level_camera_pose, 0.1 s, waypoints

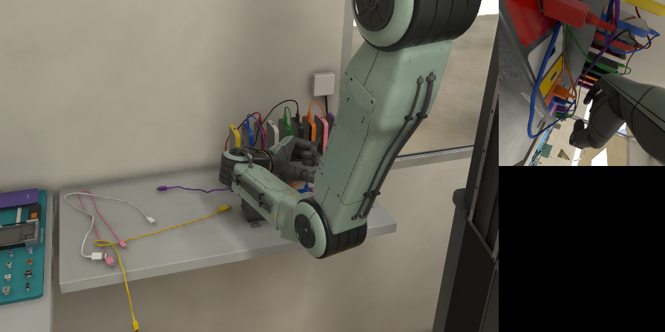R 174 664 1223, 95 30 6, -4 -7 100, 24, tips 22 27 129, 22 89 131, 8 52 89, -13 48 79. Camera 1612, 0 47 88, 100 1 0
R544666556595530506496493600024t500500500i500500500m500500500r500500500

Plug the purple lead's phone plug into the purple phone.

R539661554595529506496494600024i501496500
